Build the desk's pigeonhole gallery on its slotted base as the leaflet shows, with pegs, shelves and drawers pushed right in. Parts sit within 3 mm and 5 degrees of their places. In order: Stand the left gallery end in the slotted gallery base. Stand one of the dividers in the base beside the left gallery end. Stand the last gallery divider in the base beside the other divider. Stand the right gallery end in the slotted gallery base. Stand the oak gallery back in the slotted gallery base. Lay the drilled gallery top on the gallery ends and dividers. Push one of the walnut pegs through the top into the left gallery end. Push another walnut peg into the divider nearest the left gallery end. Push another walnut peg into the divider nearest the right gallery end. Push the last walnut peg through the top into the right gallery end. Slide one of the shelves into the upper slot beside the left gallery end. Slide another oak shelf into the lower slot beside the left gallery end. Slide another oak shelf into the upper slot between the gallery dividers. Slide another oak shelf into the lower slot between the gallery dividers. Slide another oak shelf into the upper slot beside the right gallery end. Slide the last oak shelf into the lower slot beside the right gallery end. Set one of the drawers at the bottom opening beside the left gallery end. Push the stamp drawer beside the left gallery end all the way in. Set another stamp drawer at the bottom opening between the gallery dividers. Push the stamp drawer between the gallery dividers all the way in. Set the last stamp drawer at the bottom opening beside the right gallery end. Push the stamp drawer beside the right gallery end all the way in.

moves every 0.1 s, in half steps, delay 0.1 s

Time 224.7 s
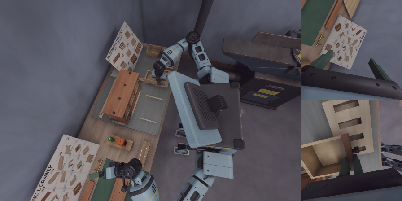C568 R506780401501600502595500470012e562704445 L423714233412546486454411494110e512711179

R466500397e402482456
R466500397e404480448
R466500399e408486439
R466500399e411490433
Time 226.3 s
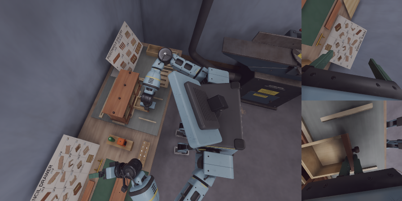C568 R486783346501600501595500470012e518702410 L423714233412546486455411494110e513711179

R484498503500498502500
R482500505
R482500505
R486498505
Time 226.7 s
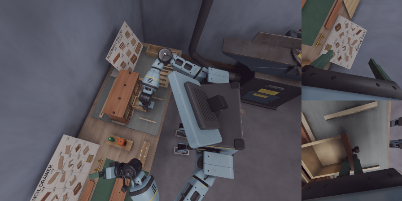C568 R482783347500600501596500471012e518703410 L423714233412546486455411494110e513711179

R488498502
R490500502
R494500502
hold
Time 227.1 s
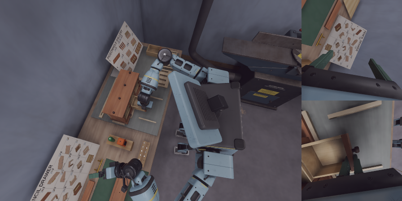C568 R480783347500600501596500471012e517703409 L423714233412546486455411494110e513711179

hold
hold
R490500502
R478500507
R466498511
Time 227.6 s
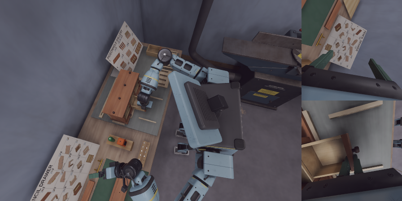C568 R479783347500600501596501471012e517703409 L423714233412546486455411494110e513711179

R458498514
R462500511
R474500507500500502510e496498492
R486500503
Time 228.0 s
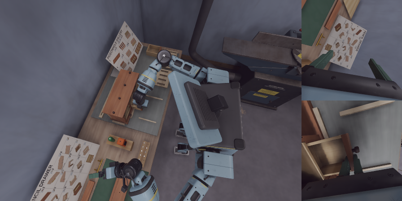C568 R471783350500600501596500471012e516705408 L423714233412546486454411494110e513711179

hold
hold
R500498500
R500488500
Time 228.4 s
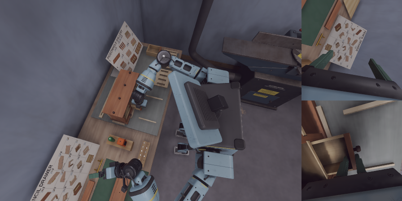C568 R469783350499600501596501471022e516704407 L423714233412546486455411494110e513711179

R502474500
R506460500502500504500
R510454498504500512500
R516468495507500522500
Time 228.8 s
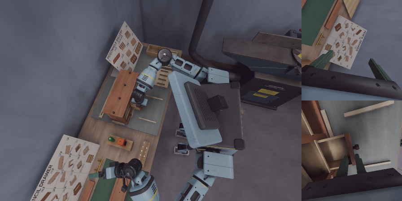C568 R470777350497600502596504471022e517702408 L423714233412546486455411494110e513711179

R524488493509500530500e512466508
R528496491509500534500
R526496491509500536500
R518510495511500534500
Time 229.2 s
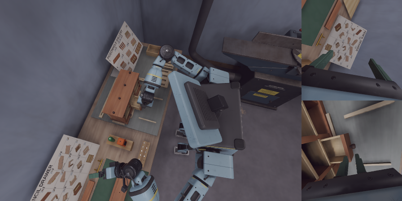C568 R475773349474596509592528472022e519695410 L423714233412546486455411494110e513711179

R510524498511500534500
R502538500509500534500
R492544502509500530500
R474532507507500520500e485520485
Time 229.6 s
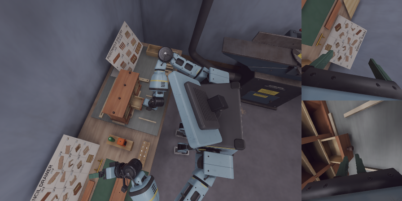C568 R477780348450585516582552475022e517696407 L423714233412546486455411494110e513711179

R456514514502500510500e496508494
R447504518e502502504
R445502518e502502504
R447502516e500502502
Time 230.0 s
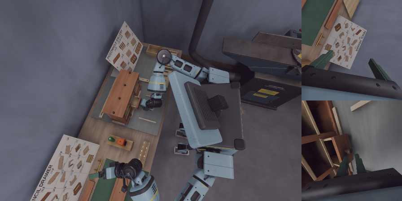C568 R468783351445581518578558476022e516699406 L423714233412546486455411494110e513711179

R450500514e500502502
R462498511e500502500
R472498509e500500500
R482502505
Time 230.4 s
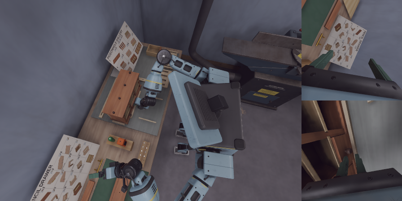C568 R458782354445581518578558476022e516699406 L423714233412546486455411494110e513711179

R490502502
hold
hold
hold
R508494498
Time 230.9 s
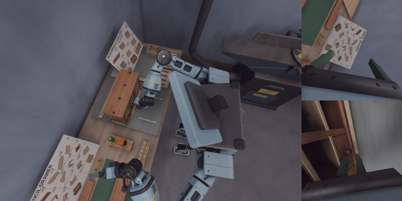C568 R457783354445582518578558476021e515700405 L423714233412546486455411494110e513711179

R522486497
R548476496
R568468499500500500508
R571470527498500496500e536468545
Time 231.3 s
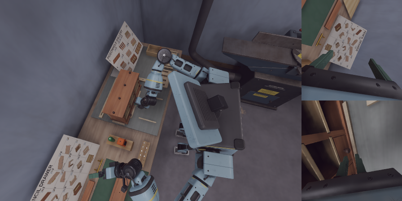C568 R462780354445581517578558477022e517698407 L423714233412546486455411494110e513711179

R568478559498500490500
R557486584495500484500
R546492596495500482500
R542494600495502484500e593518591
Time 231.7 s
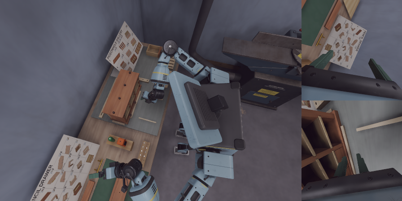C568 R476774365450585516582552475030e528693421 L423714233412546487455411494110e513711179

R542494600495502484500e599528582
R542496598495500482500e605538576
R540494599495500484500e604532560
R540496601495500484500
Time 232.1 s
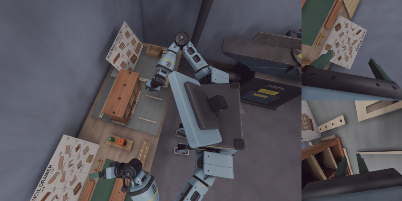C568 R487773390463592512588539473030e556700442 L423715233412546486454411494110e513711179

R540492601495500484500
R542498598495500482500e589536529
R536494599495500484500
R534498601497502486500
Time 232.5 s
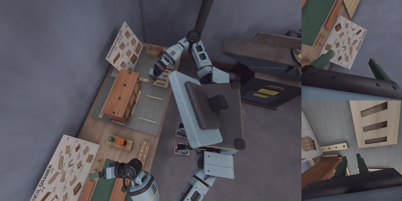C568 R495772409472596509591529472030e572704448 L423715233412546486455411494110e513711179

R528496603498502488500
R524504603498500488500
R520506603498500490500
R518506605498500490500
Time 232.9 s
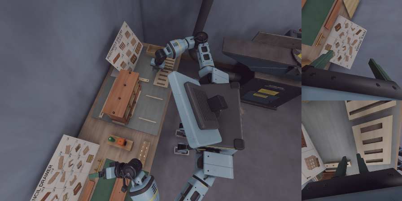C568 R502772432482598506594519470030e585710450 L423714233412546486455411494110e512711179

R518506605498500490500
R518504605498500492500
R518506605498500492500
R516506603498500490500e482490501
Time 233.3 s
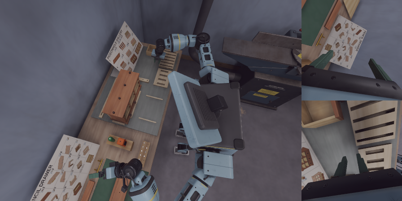C568 R506773455489599503595511470030e589712450 L423714233412546486455411494110e512712179

R516506601500500490500e472484499
R514504594500502492500
R513504578500502494500
R508502556500500496500
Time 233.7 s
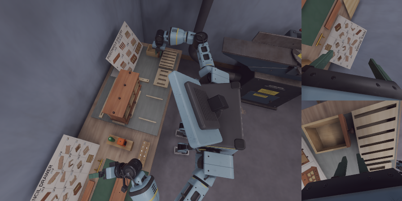C568 R510774478496600501595504469030e583710450 L423714233412546486455411494110e513711179

R505502536
R503502520500500498500
R500500510
hold
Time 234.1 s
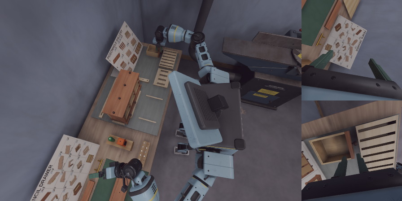C568 R511775487498600500595501469030e579709449 L423714233412546486455411494110e513711179

hold
hold
R502512502502500498500
R504526504
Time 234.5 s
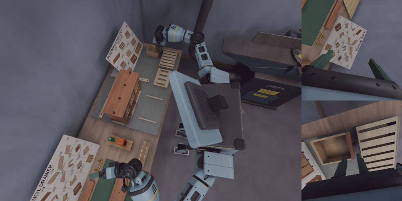C568 R511775487499600501595501469030e578709449 L423714233412546486455411494110e513711179

R502544504
R500552502500502500500
R500546500
R500532500
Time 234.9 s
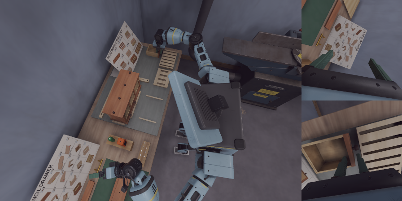C568 R512785488500600501595500469030e577711449 L423714233412546486454411494110e513711179

R500516500
hold
hold
R500500500500500500470
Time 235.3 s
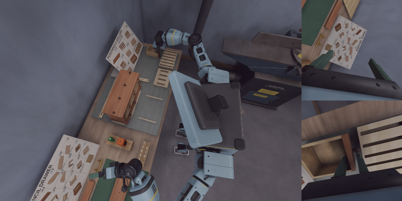C568 R512788488500600501595500469030e576712449 L423714233412546486455411494110e513711179

hold
hold
hold
R500498500
R500488500
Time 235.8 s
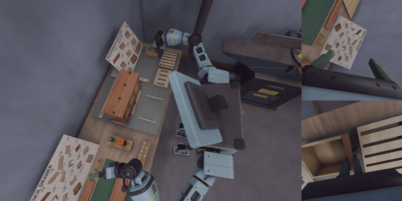C568 R512788488500600501595500469012e576712449 L423714233412546486455411494110e513711179

R502474496
R507464478
R516462457500498500500
R525472431
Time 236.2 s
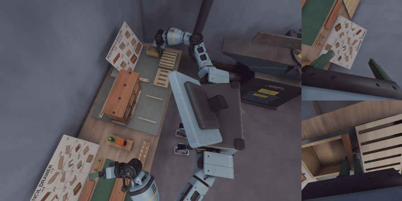C568 R513783486500600501595500469012e579712449 L423714233412546486455411494110e513711179

R533488411
R536496403500498498500
R532498401
R518498397
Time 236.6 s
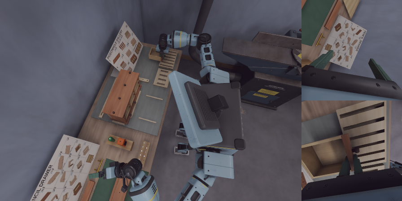C568 R519779468500600502595500470012e593714450 L423714233412546486455411494110e513711179

R504500396
R488500396
R476502397
R470502397
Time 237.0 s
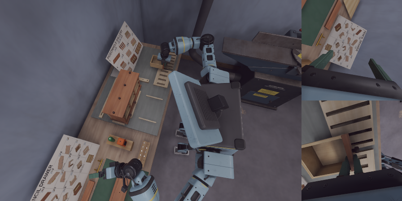C568 R520779442500600501595500470012e594714449 L423714233412546486455411494110e513711179

R468502399
R468502401e432478501
R468500401
R466498401
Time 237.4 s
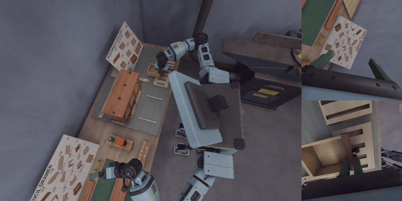C568 R513780420501600501595500470012e580710449 L423715233412546486454411494110e513711179

R468502399
R468502399
R468500401e405480468
R468500401e404482462
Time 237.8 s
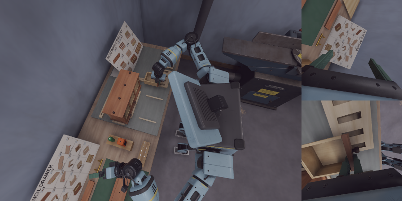C568 R506780401501600501595500470012e565707446 L423714233412546486455411494110e513711179

R468500405e408488455
R469506417e418492453
R467508433500500502500
R474512455
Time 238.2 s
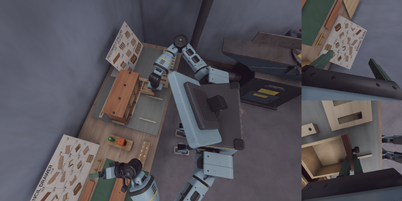C568 R499781380501600501595500470012e545704437 L423714233412546486455411494110e513711179

R483510475
R488504488
R494500494
hold
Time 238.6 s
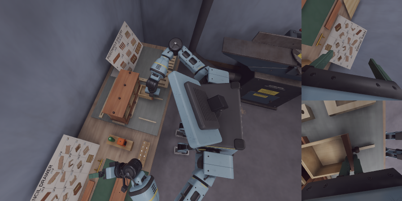C568 R495783373500600501595500470012e537704432 L423714233412546486454411494110e513711179

hold
R500500500
hold
R498500500
R492498502
R486498505500498502500
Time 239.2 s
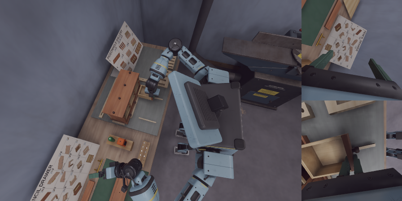C568 R494783373500600501595500470012e537705432 L423714233412546486455411494110e513711179

R482500505
R482500505
R482498505
R486498505
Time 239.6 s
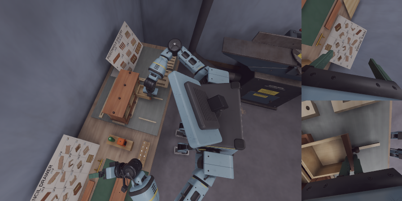C568 R490783374500600501596500471012e536705431 L423714233412546486455411494110e513711179

R490500504
R494500502
hold
hold
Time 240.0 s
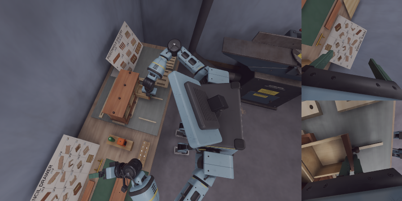C568 R488783374500600501596500471012e535705431 L423714233412546486455411494110e513711179

R490498502
R478498507
R464500511
R456500512e486500489
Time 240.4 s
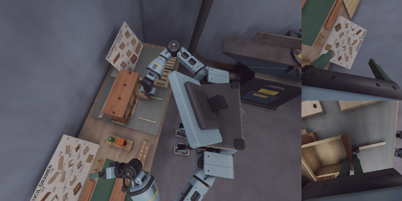C568 R485783375500600501596500471012e535705430 L423714233412546486455411494110e513711179

R464500509e485494487
R474500507500500500510
R486500505
hold
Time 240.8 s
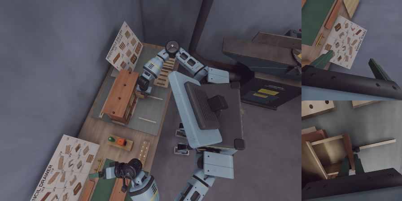C568 R478783377500600501596500471022e532705427 L423714233412546486455411494110e513711179

hold
R500498500
R500488500
R500476500500500502500
R504460498502500506500
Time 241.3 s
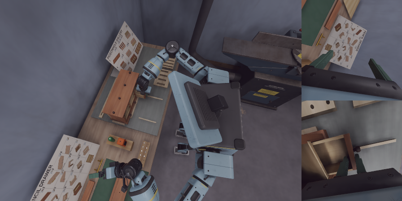C568 R478782377500600501596500471022e532705427 L423714233412546486454411494110e513711179

R510452498504500512500
R518468495507500522500
R524488493509500530500
R526496491511500534500
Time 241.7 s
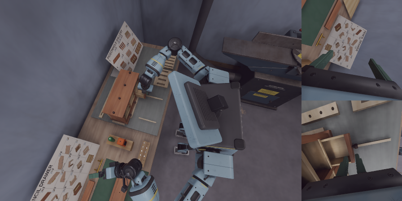C568 R480774377490599504595511471022e536701430 L423714233412546486455411494110e513711179

R526500493511500534500e519494513
R520512495509500534500e512502510
R510524498509500534500
R500536500511500534500
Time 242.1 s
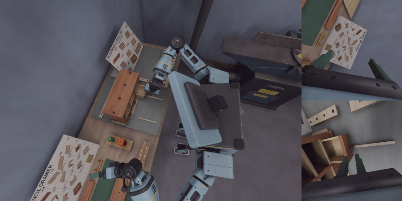C568 R485775375465593512589537473022e540700433 L423715233412546486454411494110e512712179

R492544502509500530500
R474532505505498520500
R456514512502498510500
R447504518502500504500
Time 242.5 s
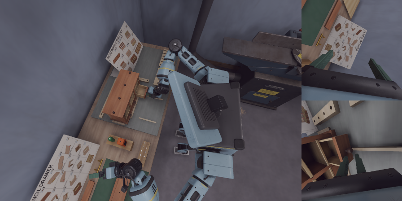C568 R483782375446583517579556476022e538707433 L423714233412546486454411494110e512711179

R445502518e490494490
R447500516e490492490
R450500514e490496490
R462500511e492498492
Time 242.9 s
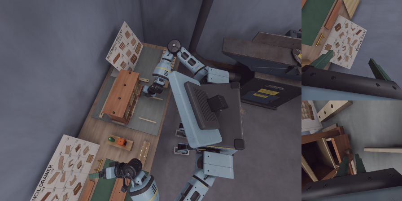C568 R471783379445582518578558477022e536707431 L423714233412546486455411494110e513711179

R472500509
R482500505
R490500502
hold
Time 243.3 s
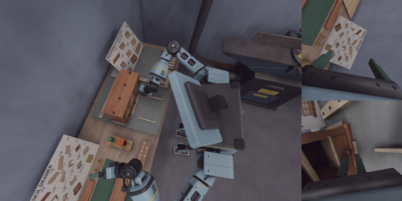C568 R465783381445582518578558477022e535706430 L423714233412546486455411494110e513711179

hold
hold
R508498496
R524494491
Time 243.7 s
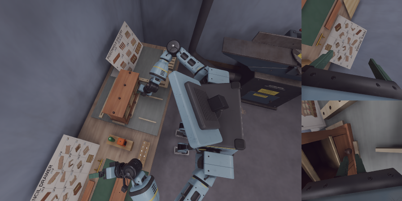C568 R465783381445582517578558477022e535706430 L423714233412546486455411494110e513711179

R548484486
R565472482500500500540
R567460481500500500540e521478513
R557454482500500500540
